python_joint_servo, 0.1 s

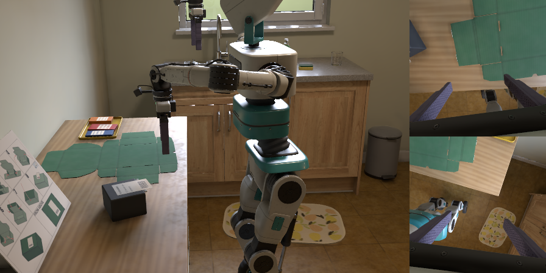R joints 27 136 6 111 144 -105 20, 238 -372 382, 1 0 -100, -1 -100 0, 128. L joints 109 42 -106 105 103 -83 58, 448 182 124, 0 0 -100, -4 -100 0, 128. Torso joints 392. Base. Camera 562 1748 727, -15 -93 -35, -98 17 -2
right.servo_j([0.479, 2.368, 0.112, 1.929, 2.516, -1.839, 0.345])
right.gripper.move(0.128)
left.servo_j([1.910, 0.724, -1.853, 1.829, 1.798, -1.456, 1.014])
left.gripper.move(0.128)
torso.move(0.392)
base.move(0.000, 0.000, 0.000)

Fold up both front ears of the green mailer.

right.servo_j([0.505, 2.337, 0.066, 1.924, 2.503, -1.831, 0.359])
